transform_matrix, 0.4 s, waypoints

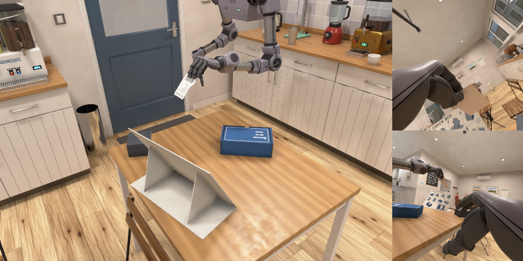R 269 -95 149, 24 74 -62, 74 28 62, 85, tips 15 -3 124, 25 97 125, 5 98 125, -15 98 122, -38 96 106. L 540 316 369, 81 7 -58, -58 -4 -81, 0, tips 15 -40 123, 21 -51 125, 5 -51 125, -11 -46 121, -28 -48 110. Base. Camera 1122 1402 810, -41 -75 -51, -87 50 -4
right matrix: -0.633 0.735 0.242 0.269 0.607 0.277 0.745 -0.095 0.481 0.618 -0.622 0.149; gripper: 0.085; thumb: 0.015 -0.003 0.124; index: 0.025 0.097 0.125; middle: 0.005 0.098 0.125; ring: -0.015 0.098 0.122; little: -0.038 0.096 0.106
left matrix: 0.081 -0.579 0.811 0.540 -0.997 -0.040 0.071 0.316 -0.009 -0.814 -0.581 0.369; gripper: 0.000; thumb: 0.015 -0.040 0.123; index: 0.021 -0.051 0.125; middle: 0.005 -0.051 0.125; ring: -0.011 -0.046 0.121; little: -0.028 -0.048 0.110
base: 0.000 0.000 0.000

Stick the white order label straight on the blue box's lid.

right matrix: -0.633 0.736 0.242 0.269 0.607 0.277 0.744 -0.095 0.481 0.618 -0.622 0.149; index: 0.025 0.096 0.125; ring: -0.016 0.098 0.122
left matrix: 0.470 -0.516 0.716 0.449 -0.882 -0.263 0.390 0.391 -0.013 -0.815 -0.579 0.283; thumb: 0.016 -0.048 0.121; index: 0.020 -0.046 0.123; middle: 0.005 -0.048 0.123
